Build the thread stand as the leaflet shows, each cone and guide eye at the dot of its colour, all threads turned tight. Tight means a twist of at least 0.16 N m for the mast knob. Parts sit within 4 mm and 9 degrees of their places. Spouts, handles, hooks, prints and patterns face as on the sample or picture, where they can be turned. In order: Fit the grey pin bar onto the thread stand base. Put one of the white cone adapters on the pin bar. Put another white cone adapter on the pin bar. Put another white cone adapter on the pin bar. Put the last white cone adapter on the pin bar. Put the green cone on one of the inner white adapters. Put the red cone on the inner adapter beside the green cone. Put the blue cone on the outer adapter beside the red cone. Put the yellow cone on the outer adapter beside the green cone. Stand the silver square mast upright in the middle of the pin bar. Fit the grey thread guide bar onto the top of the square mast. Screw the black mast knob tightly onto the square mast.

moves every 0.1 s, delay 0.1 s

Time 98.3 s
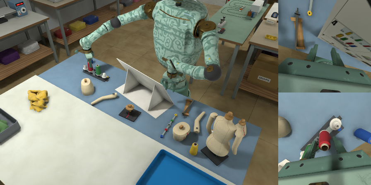C541 R399760635499600501461499592054e457682670 L560752541501600500411501546044e605677490

R499464502499503504500
R497459505498506507500
R494471518498509510500
R491489533497511513500
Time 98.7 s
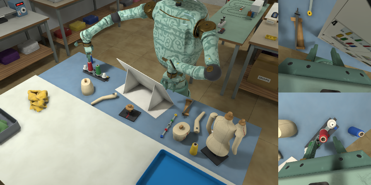C541 R397745639488599499469497595054e459674682 L560752541501600500411501546044e605677490

R490502544497511513500
R490507549497511513500
R490510550497511513500
R490510550497511514500
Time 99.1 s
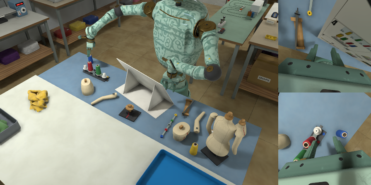C541 R394747656471596499484497599054e463669694 L560752542501600500411501546044e606677490

R491512545497510513500
R492515537497510512500
R494517522498508510500
R497516509499505507500
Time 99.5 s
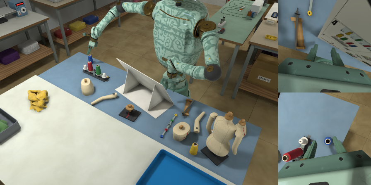C541 R390754674452588501500499600054e468664702 L560752542501600500411501546044e606677490

R500509502
R500502500500501501500
R500499500
hold
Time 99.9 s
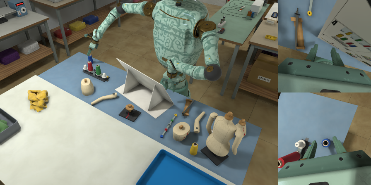C541 R390756675449586502503500600054e468666701 L560752542501600500411501546044e605677490

R500501500
R500509501
R501518501e497510493
R501524500
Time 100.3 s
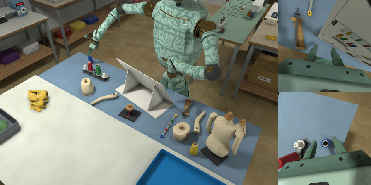C541 R390759675449586502503500600054e468667701 L560752542501600500411501546044e605677490

R500524500
R501521500
R500514500
R500507500
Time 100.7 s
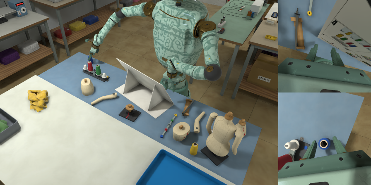C541 R389769675449586501503500600054e467674697 L560752542501600500411501546044e605677490

hold
hold
R501499500500500500460
R501499500500500500460
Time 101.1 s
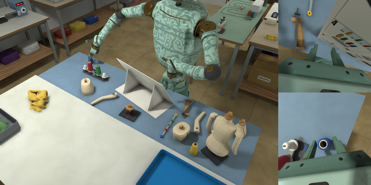C541 R389770675449586502503500600052e467675696 L560752542501600500411501546044e605677490

R500500500500500500462
hold
hold
hold
R500489500
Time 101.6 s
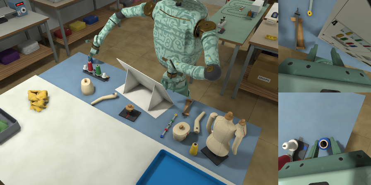C541 R389770675449586502503500600036e467675696 L560752542501600500411501546044e605677490

R500478499
R499469492
R498465482
R495468470
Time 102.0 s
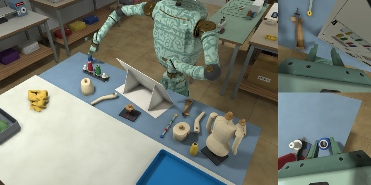C541 R389760672449586502503500600036e467668699 L560752542501600500411501546044e605677490

R494474459
R493476454
R493478456
R495484461
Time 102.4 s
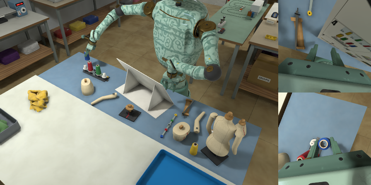C541 R386749655449586502503500600036e464670694 L560752542501600500411501546044e605677490

R496493468
R497503481
R499511493
R501509499
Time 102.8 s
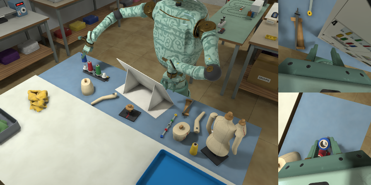C541 R384747644450586502503500600036e462673689 L560752541501600500411501546044e605677490

hold
hold
hold
R499501499
R499504499
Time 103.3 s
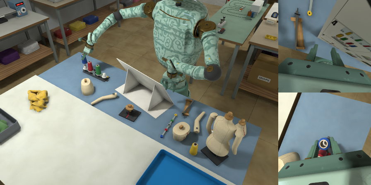C541 R385749644449586502503500600036e461675687 L560752542501600500411501546044e605677490

R500508499
R500513500
R501517500
R501519501
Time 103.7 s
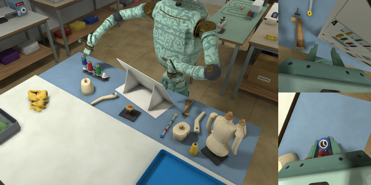C541 R384754643449586502503500600036e461678685 L560752542501600500411501546044e605677490

R501516501
R501511501
R501509500
R501508500
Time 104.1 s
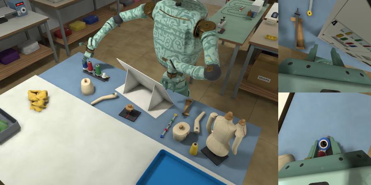C541 R384760644449586502503500600036e462680684 L560752542501600500411501546044e605677490

hold
R501501501
hold
hold
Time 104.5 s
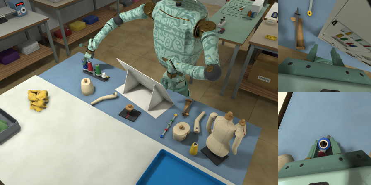C541 R384762644449586501503500600036e462682683 L560752542501600500411501546044e605677490

R500500500500500500517
hold
hold
hold
